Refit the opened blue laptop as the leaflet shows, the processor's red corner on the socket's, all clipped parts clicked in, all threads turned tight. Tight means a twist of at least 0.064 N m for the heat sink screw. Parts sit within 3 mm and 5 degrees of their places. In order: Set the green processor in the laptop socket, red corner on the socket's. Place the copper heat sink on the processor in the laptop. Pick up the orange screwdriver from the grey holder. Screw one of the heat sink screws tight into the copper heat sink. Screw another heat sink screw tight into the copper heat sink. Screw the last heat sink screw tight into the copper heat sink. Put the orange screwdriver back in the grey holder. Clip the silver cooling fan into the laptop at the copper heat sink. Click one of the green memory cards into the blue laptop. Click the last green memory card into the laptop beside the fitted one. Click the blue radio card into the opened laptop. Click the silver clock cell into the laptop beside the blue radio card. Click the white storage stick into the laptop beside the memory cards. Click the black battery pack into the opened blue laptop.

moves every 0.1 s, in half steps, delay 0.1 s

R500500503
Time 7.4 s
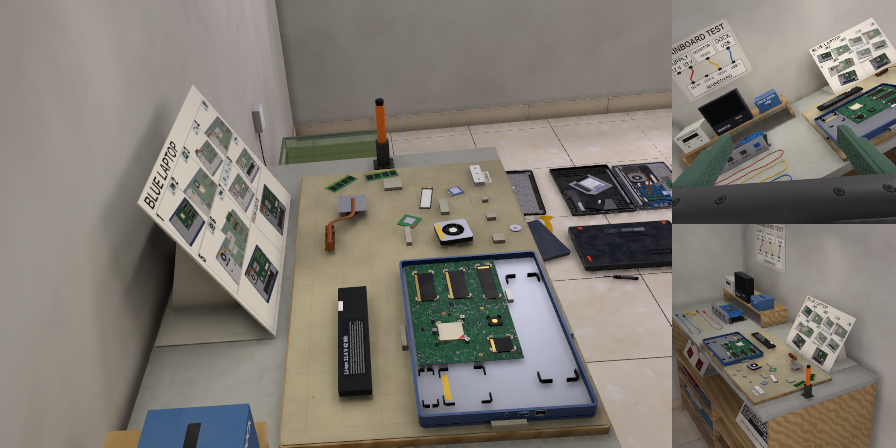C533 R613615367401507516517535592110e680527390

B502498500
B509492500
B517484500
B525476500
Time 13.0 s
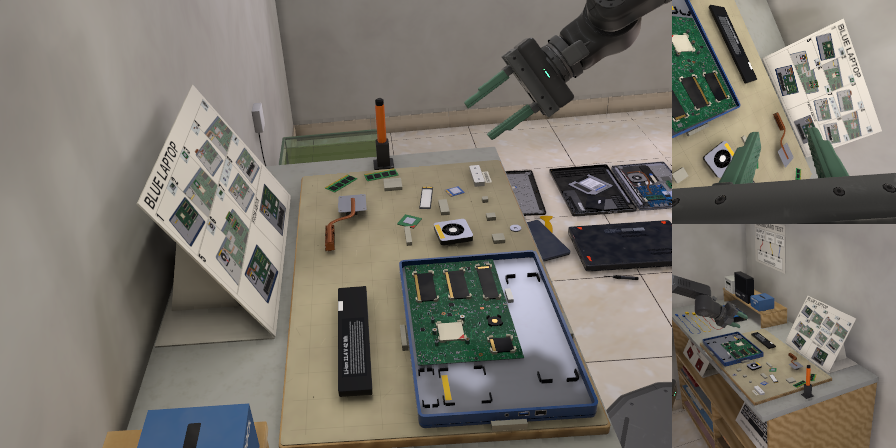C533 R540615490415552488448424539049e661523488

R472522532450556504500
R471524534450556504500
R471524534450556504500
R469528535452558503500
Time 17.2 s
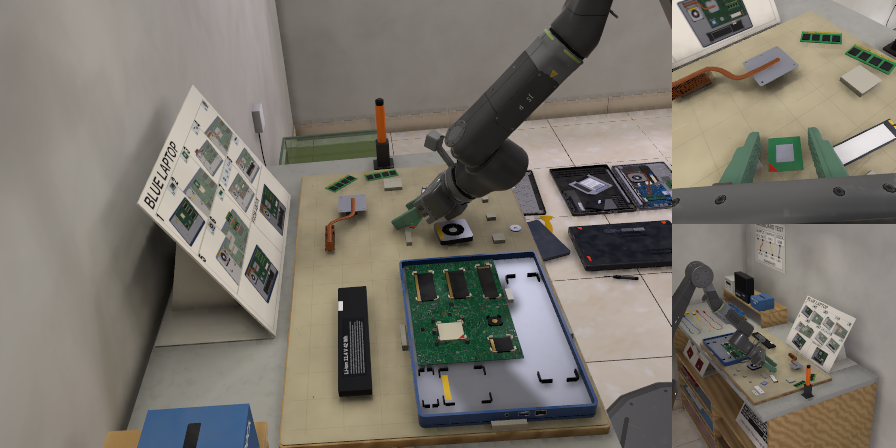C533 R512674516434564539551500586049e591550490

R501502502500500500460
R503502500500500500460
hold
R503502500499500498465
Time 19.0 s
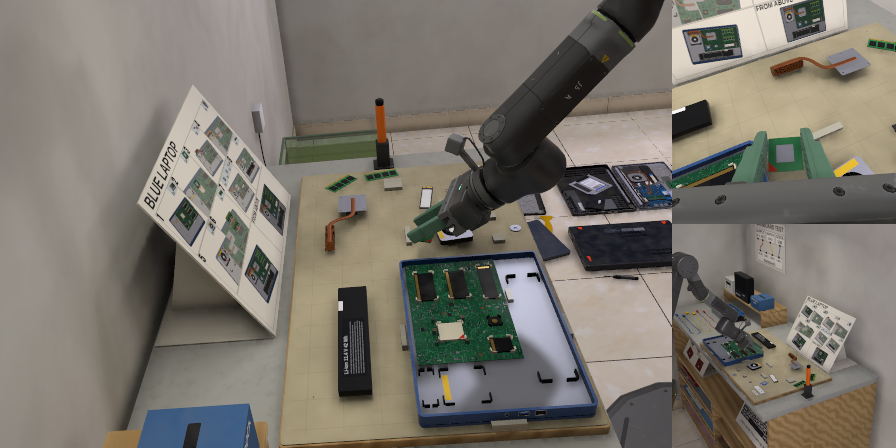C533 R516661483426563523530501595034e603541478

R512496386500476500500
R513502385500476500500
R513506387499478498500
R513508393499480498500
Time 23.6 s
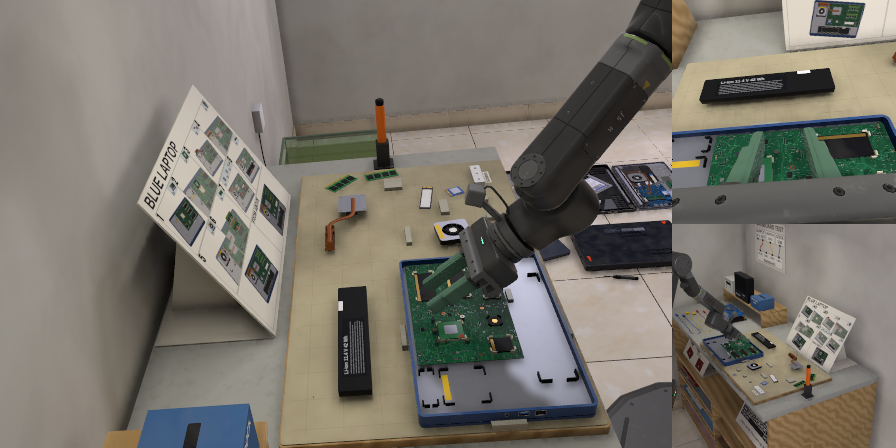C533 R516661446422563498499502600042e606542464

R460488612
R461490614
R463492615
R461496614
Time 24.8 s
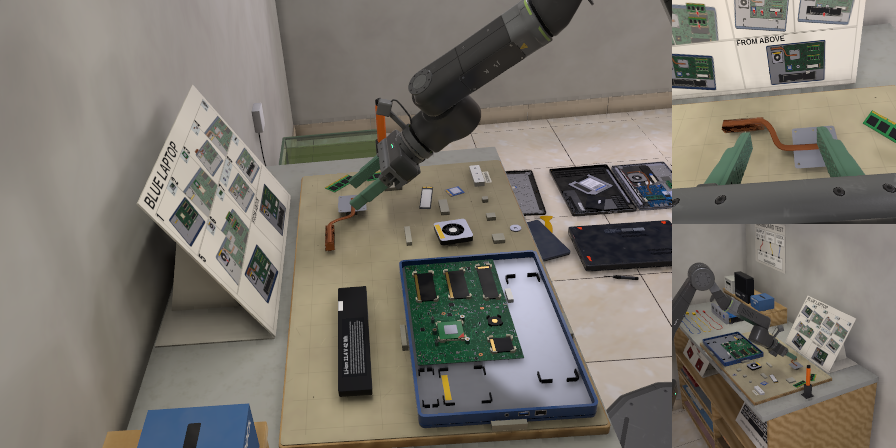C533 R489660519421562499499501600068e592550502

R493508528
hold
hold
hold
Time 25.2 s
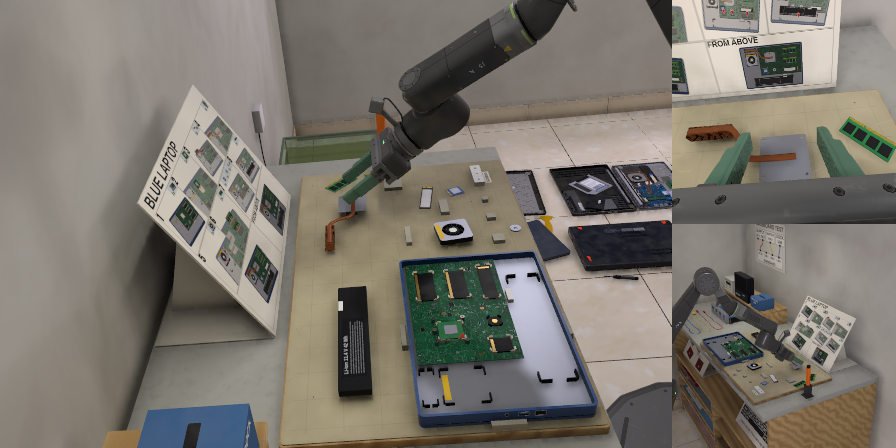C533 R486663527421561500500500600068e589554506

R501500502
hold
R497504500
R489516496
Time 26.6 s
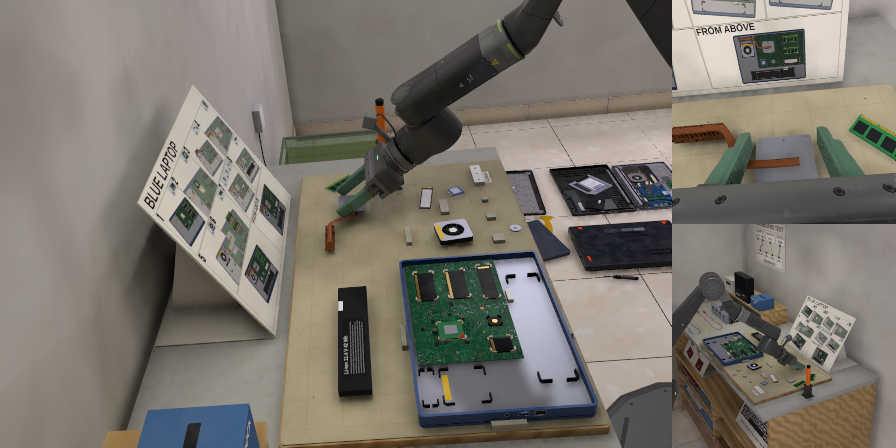C533 R483670527421561500500500600068e584559508

R502498499500500500460
hold
R503498500500500500460
R503498500500500500490
R503498500500500500490
R502498499500500500490
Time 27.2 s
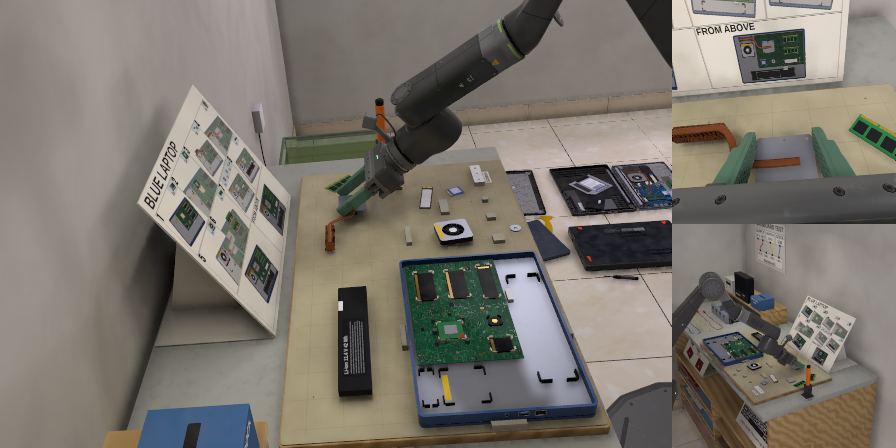C533 R483670527421562500500500600057e584559507

hold
hold
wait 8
R504498499
hold
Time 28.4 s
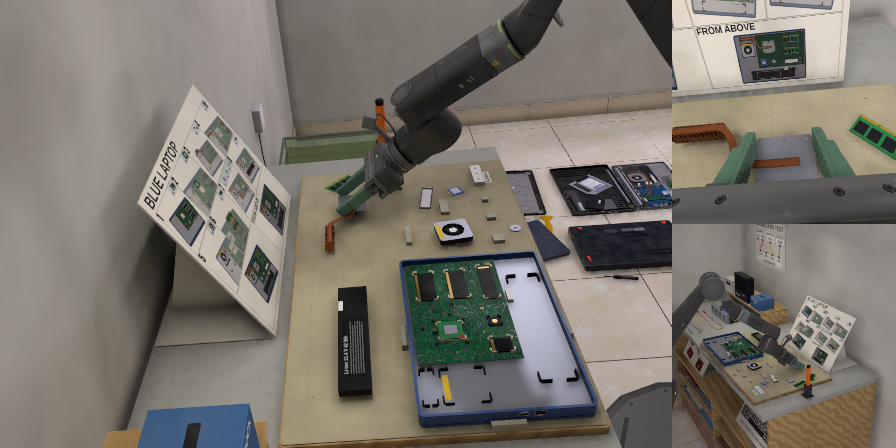C533 R483670526421562500500500600057e584559507

hold
hold
R505480490
R510462475500502503500
R522458443500504503500
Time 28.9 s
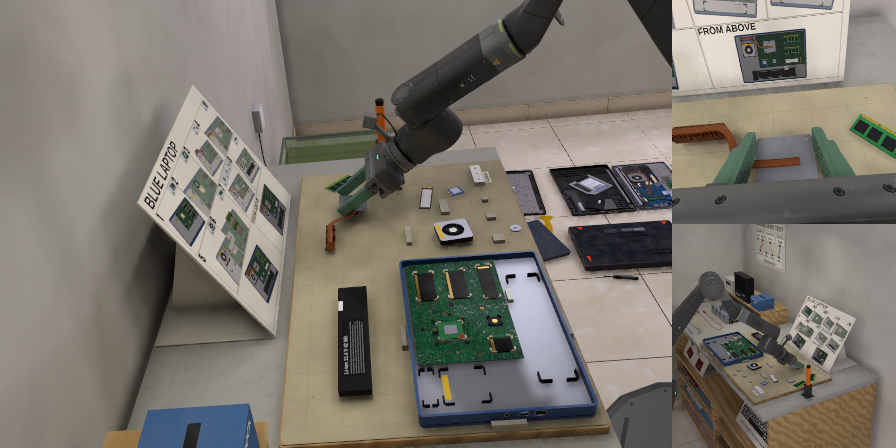C533 R483669526421562500500500600057e585558506

R535468413498504501500
R541478395497504500500
R541486392497504500500
R542490394499504498500e523478435
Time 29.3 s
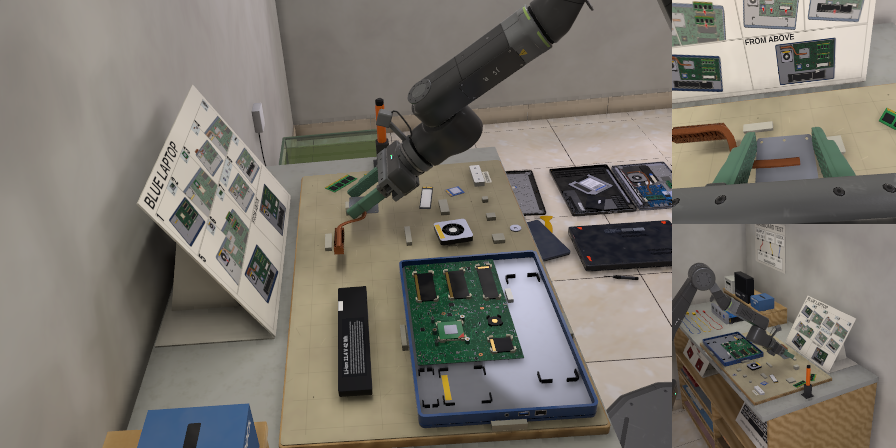C533 R490661508421561502503501600057e592550496

R542492396e524480442
R541496392
R541498392
R542500391
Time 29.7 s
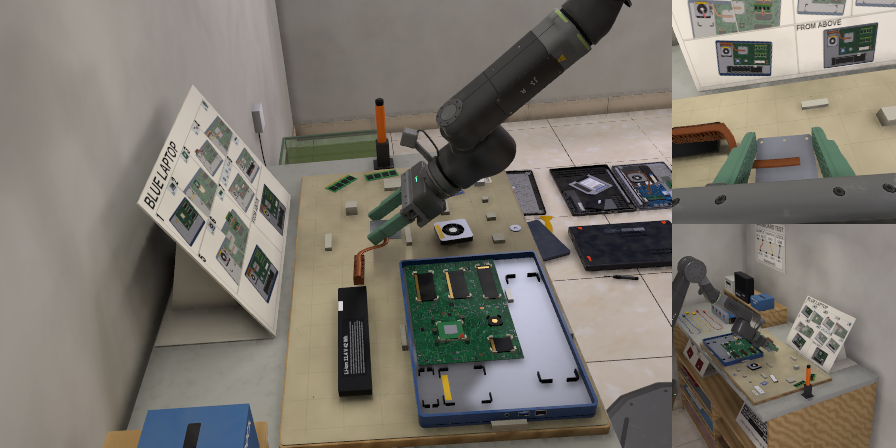C533 R498660485421561503505501600057e597545483

R544500392
R544502392500498500500
R544504392500496500500
R541508395500494500500
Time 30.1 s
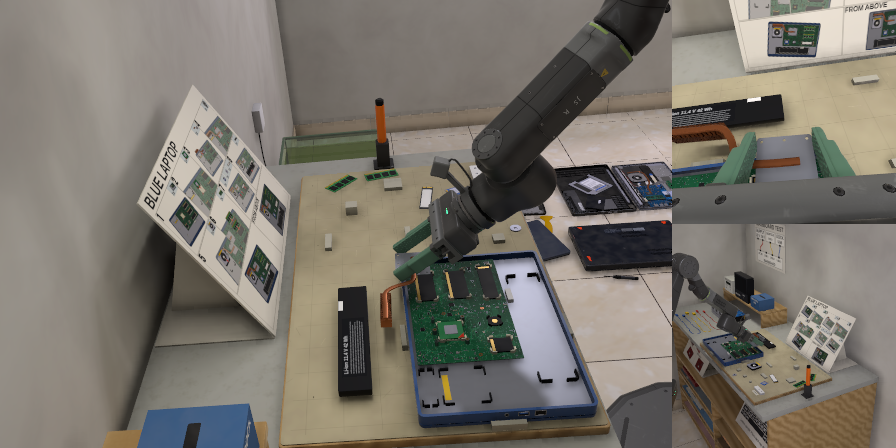C533 R508661460421561503505501600057e602543470

R539512402
R531516420500496500500
R524516439500494500500
R515510468
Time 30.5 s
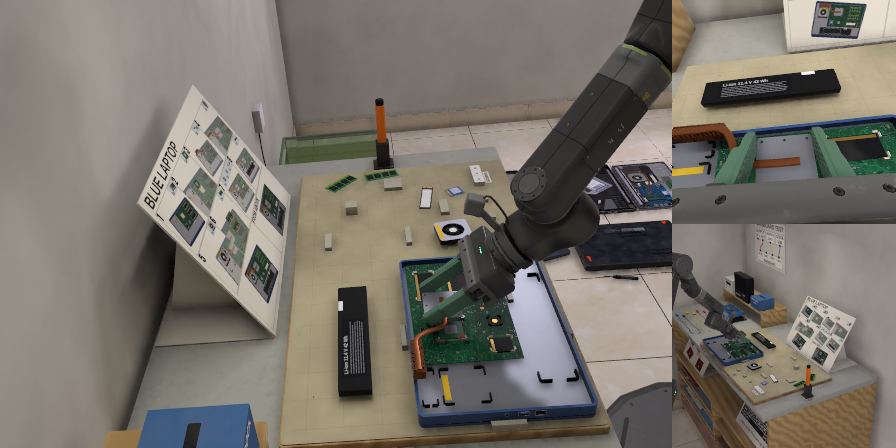C533 R516664439421561501502500600057e604545458

R505502490500498500500
R501498502
hold
hold
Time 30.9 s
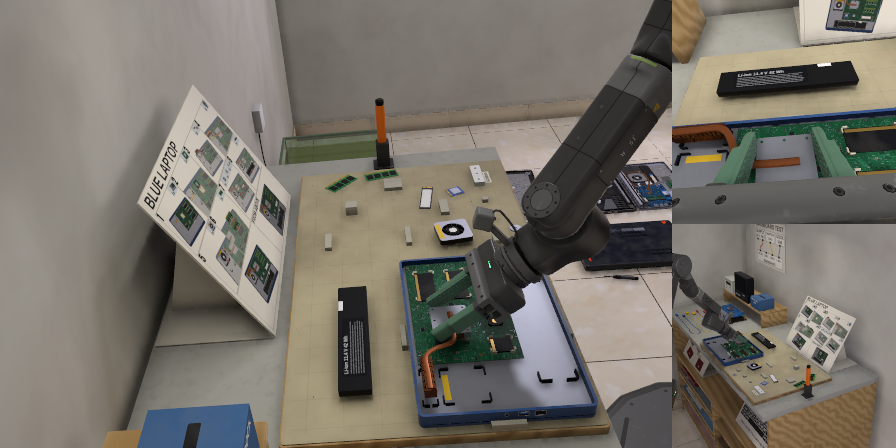C533 R517665435421562500500500600057e604546456

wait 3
R500498503
hold
R501498502
hold
R503500500
R503506497
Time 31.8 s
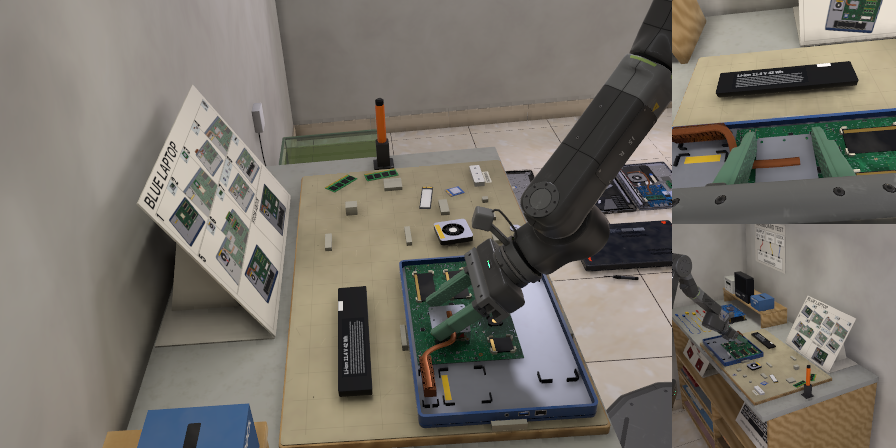C533 R517665435421562500500500600057e604546456

R503510497
R502510499
R503508500
R503506500
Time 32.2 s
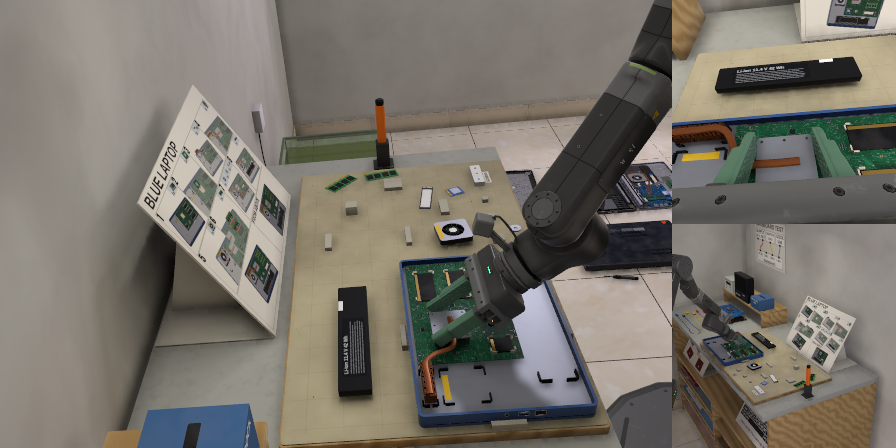C533 R517667434421562500500500600057e603547454

R501506502
R501504502
R501502502
hold
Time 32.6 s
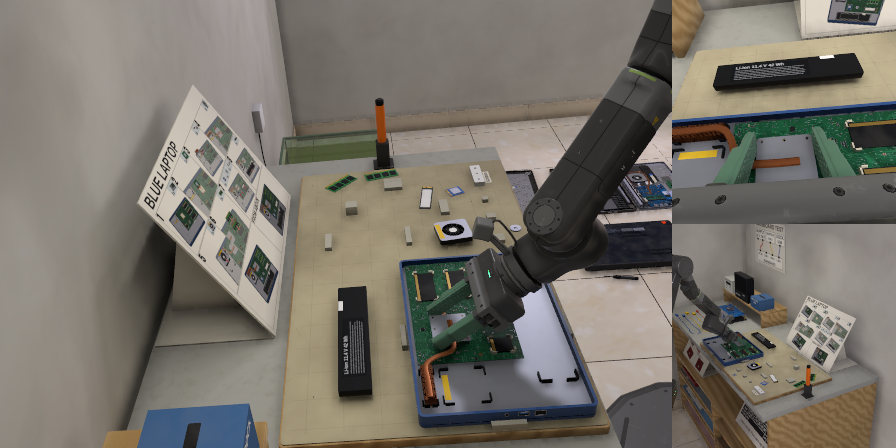C533 R517669434421562500500500600057e602548453

R501500502
hold
hold
R501500502500500500510
R503498500500500500507
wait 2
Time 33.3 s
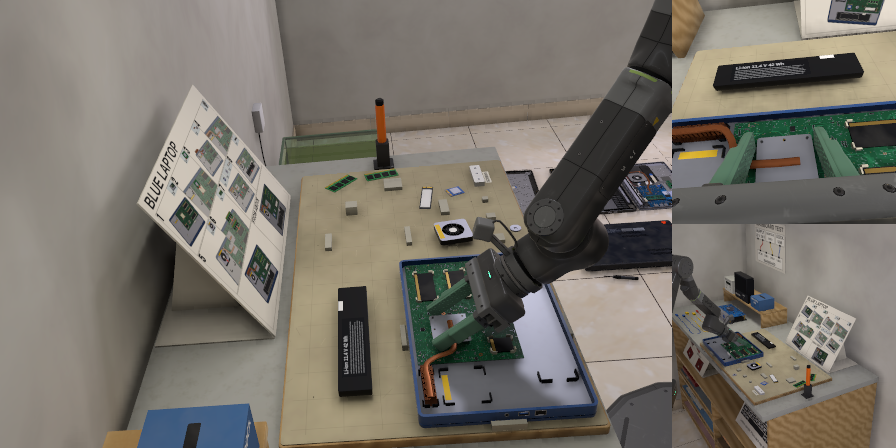C533 R517669434421562500500500600067e602548453

hold
hold
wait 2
R501474504
R501446510498498504478
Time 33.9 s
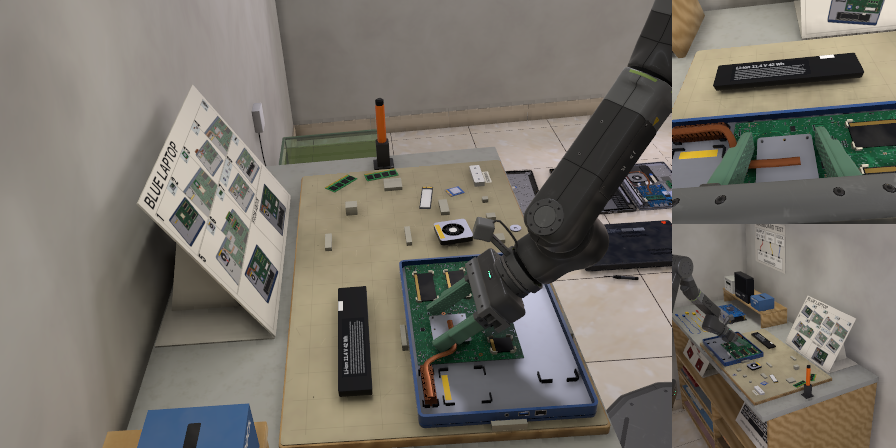C533 R517668434421562500500500600064e602548453

R499422530498490507500
R498410552498484507500
R496414581500478506500
R495432592505476503500
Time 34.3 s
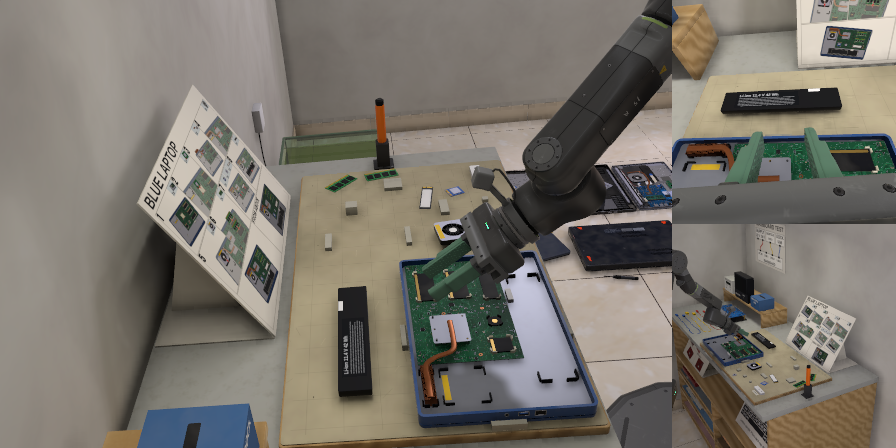C533 R516651442419558492491501600042e611539463

R495458573506480500500
R498478547504488499500
R499486535503492500500
R498486534503492500500e509496511
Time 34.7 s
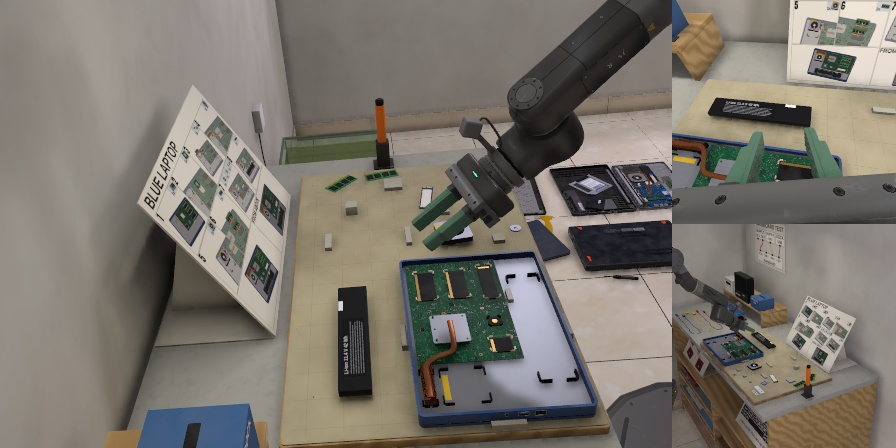C533 R516643457420558483478497597042e618533476

R498486534504492499500e509496508
R499486533506492500500e508494515
R498482549507488499500
R495476582510480496500
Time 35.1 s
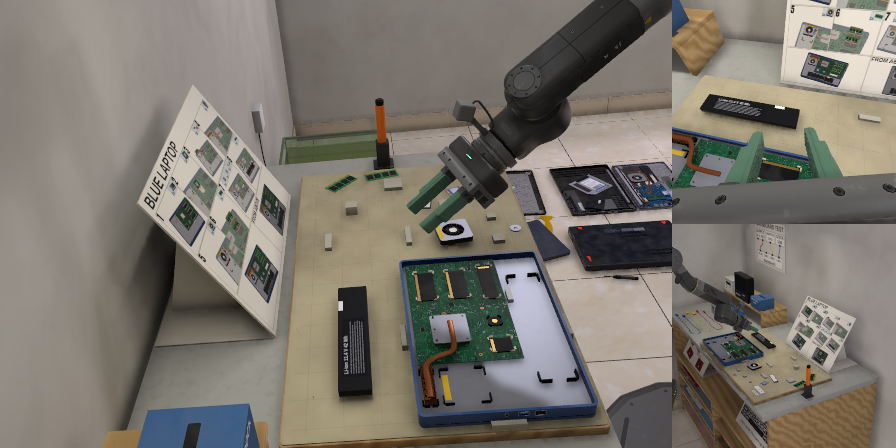C533 R515640464422559480471494596042e620532479

R493472610516474494500
R493476623519470491500
R493478623522470489500
R491482623525470486500
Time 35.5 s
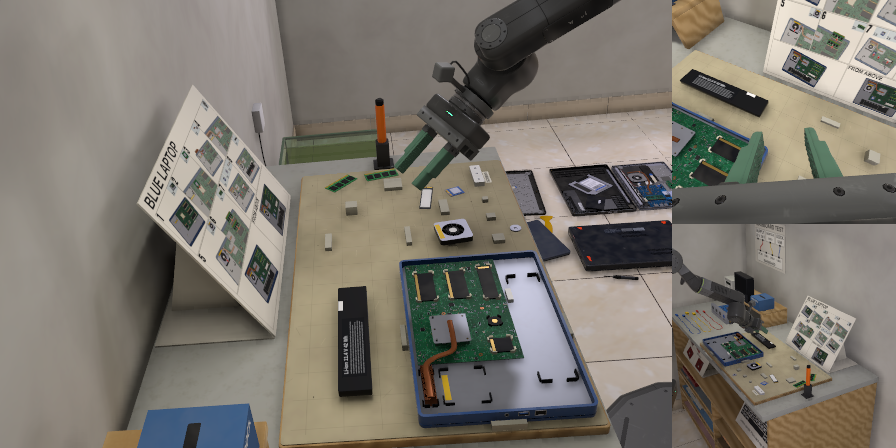C533 R513635488430566472451485586042e621531489

R491486623525470483500
R492490624525470480500
R492492624526470478500
R492494624529472475500
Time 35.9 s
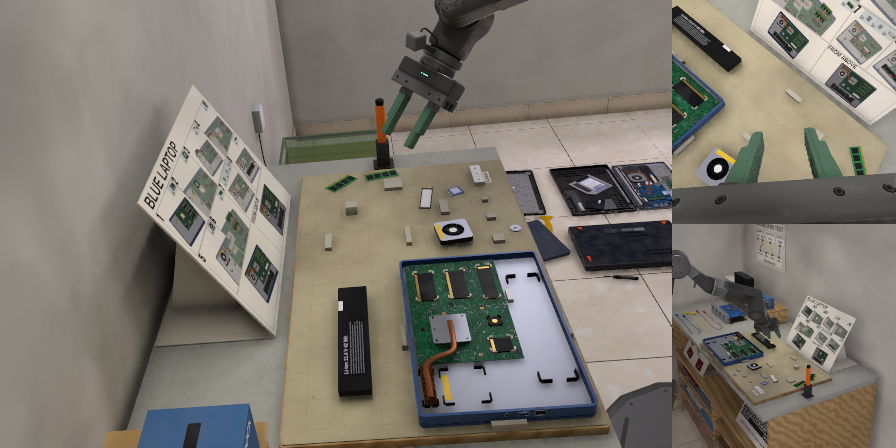C533 R511632516447580472430478568042e616534499

R491498623529472472500
R491500623527474471500
R491504623526478469500
R491508623526482469500
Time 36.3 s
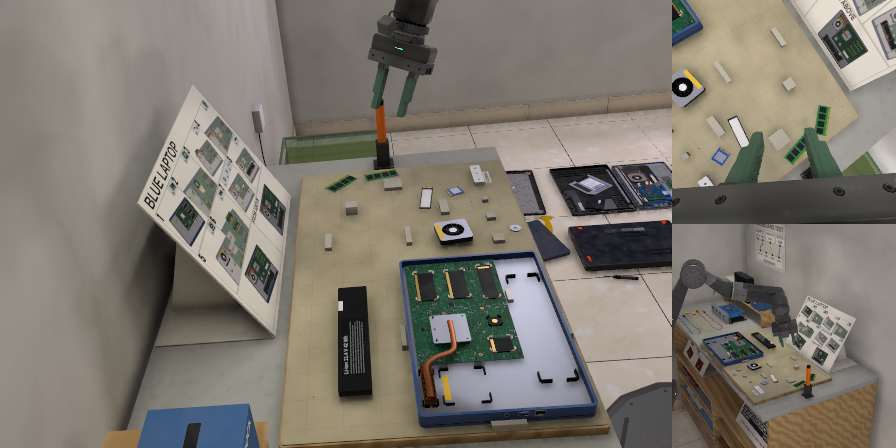C533 R509631544472594481414484548042e603543509

R491512620523486469500
R490516613520490472500
R491522599518496479500
R494524575512500487500
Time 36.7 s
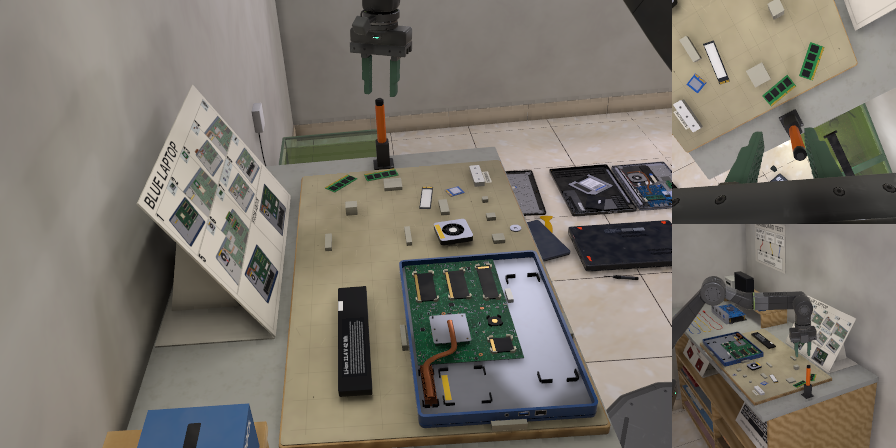C533 R507634570495600495407497537042e587560520

R497520548508502493500
R499510520
R500500503502500499500
hold
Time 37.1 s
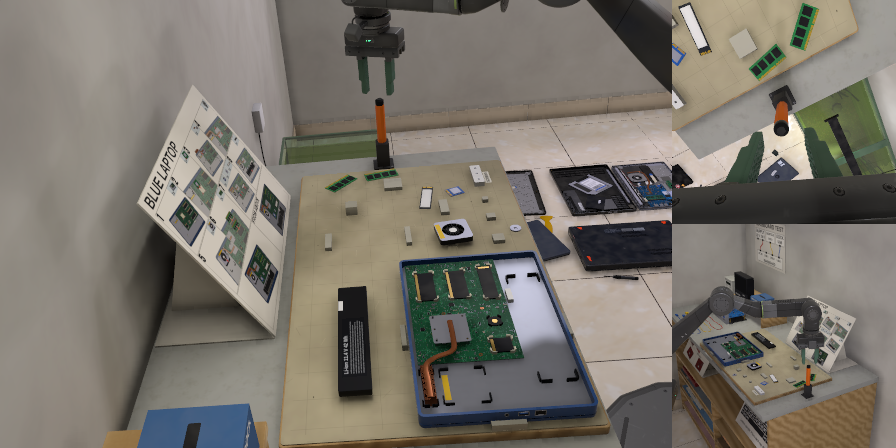C533 R506638580500600500408500538042e581570526

hold
R502516496
R503536495
R503554495
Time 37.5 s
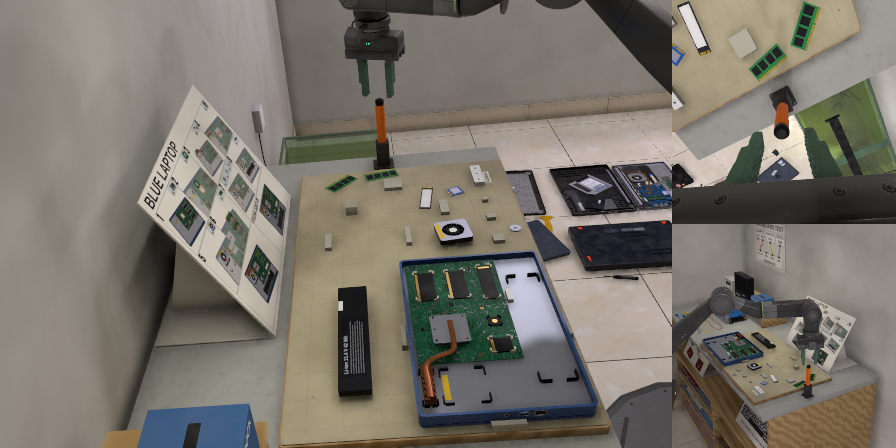C533 R506641579501600500408500538042e581571526

R505564496
R503566497
R502558499501500502490
R502542499
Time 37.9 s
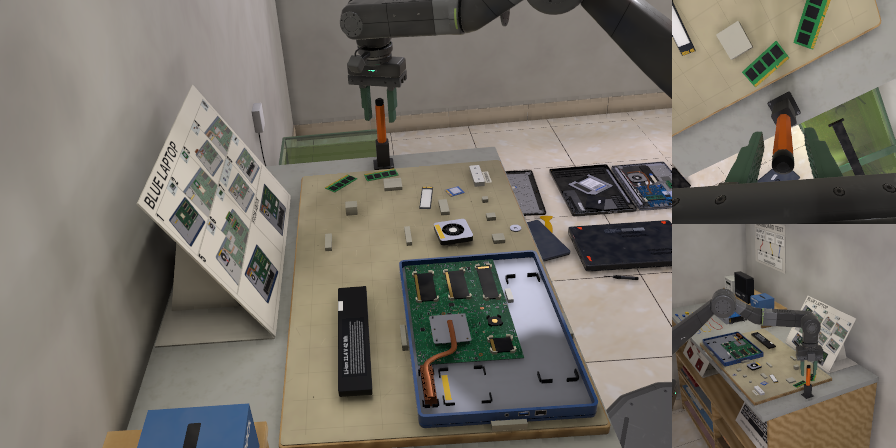C533 R506655579501600500408500538042e580573526

R503526497
R503512497
hold
hold
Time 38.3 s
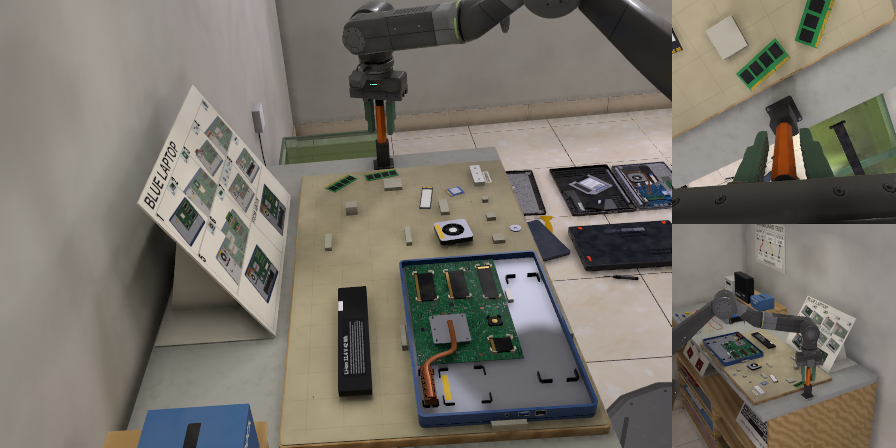C533 R506660579500600501407500538032e579575526

R503498500500500500468
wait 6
R502498499
hold
hold
R500466497
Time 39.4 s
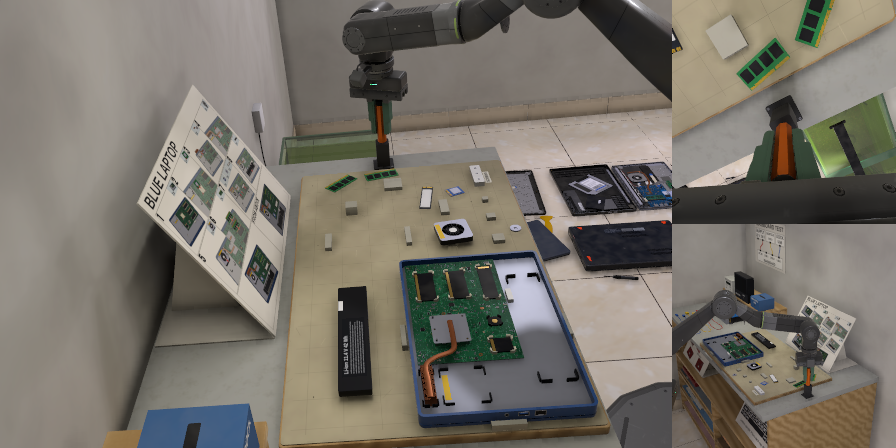C533 R506660579500600500408500538017e579575527

R505434496500498500500
R520414490498484501500
R542416479500466503500
R583438459500440497500
